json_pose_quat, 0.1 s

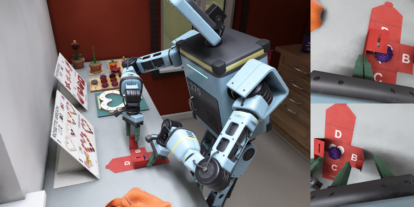R 403 -122 75, 12 14 -98, 32 -94 -10, 61. L 379 40 17, 51 -5 -86, -14 -99 -3, 1. Base. Camera 702 914 860, -33 -81 -49, -92 39 -2
{"right": {"position": [0.403, -0.122, 0.075], "rotation": [0.061, -0.983, -0.158, -0.069], "gripper": 0.061}, "left": {"position": [0.379, 0.040, 0.017], "rotation": [0.007, 0.961, -0.073, 0.267], "gripper": 0.001}, "base": [0.000, 0.000, 0.000]}

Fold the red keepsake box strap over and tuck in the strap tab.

{"right": {"position": [0.405, -0.123, 0.074], "rotation": [0.095, -0.949, -0.281, -0.106]}, "left": {"position": [0.379, 0.042, 0.012], "rotation": [0.003, 0.962, -0.075, 0.263], "gripper": 0.000}}
